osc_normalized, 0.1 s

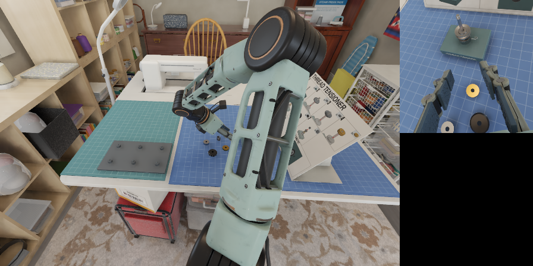R 381 -367 96, -14 -68 -72, -98 20 0, 50. Base. Camera -13 85 616, 60 -45 -66, -60 -80 0

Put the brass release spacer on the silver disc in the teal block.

[0.002, 0.009, -0.056, 0.000, 0.000, 0.000, 0.28, 0.000, 0.000, 0.000]
